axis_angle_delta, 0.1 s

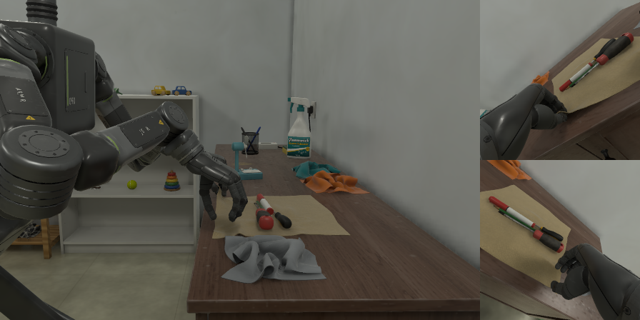R 431 -174 845, 5 0 -100, 100 -2 5, 25, tips 15 27 125, 21 66 126, 4 67 126, -12 67 121, -27 69 109. L 425 80 823, 31 0 -95, -95 1 -31, 0, tips 15 -42 125, 22 -55 127, 3 -48 126, -13 -47 122, -27 -49 110. Base. Camera 429 -964 1108, 5 98 -18, 100 -4 1

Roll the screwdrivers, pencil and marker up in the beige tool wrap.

right position: 0.5 0.0 -1.2; rotation: -0.21 0.91 0.36 0.8; gripper: 2.5; thumb: 0.0 0.1 0.0; index: 0.0 0.0 0.0; ring: 0.0 0.0 0.0; little: 0.0 0.0 0.0
left position: 0.0 0.0 0.0; thumb: 0.1 -2.3 -0.9; index: -0.2 1.5 -0.6; middle: 0.1 0.7 -0.4; ring: 0.0 -0.1 0.0; little: 0.0 0.0 0.0
base: 0.0 0.0 0.0
